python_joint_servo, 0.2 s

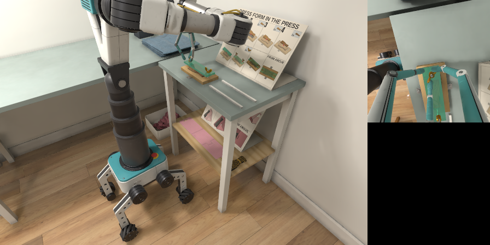R joints 76 20 -83 122 76 -99 142, 430 59 863, 0 0 -100, 74 -67 -1, 28, tips 0 -20 199, 18 4 199, -18 15 200. Torso joints 327. Base. Camera -246 -922 1382, 41 65 -63, 82 -57 -5
arm.servo_j([1.320, 0.353, -1.453, 2.134, 1.333, -1.728, 2.477])
arm.gripper.move(0.028)
arm.move_thumb(0.000, -0.020, 0.199)
arm.move_index(0.018, 0.004, 0.199)
arm.move_middle(-0.018, 0.015, 0.200)
torso.move(0.327)
base.move(0.000, 0.000, 0.000)

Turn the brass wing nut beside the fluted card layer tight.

arm.servo_j([1.300, 0.347, -1.433, 2.129, 1.320, -1.750, 2.745])
arm.gripper.move(0.026)
arm.move_index(0.015, 0.019, 0.200)
arm.move_middle(-0.015, 0.002, 0.198)
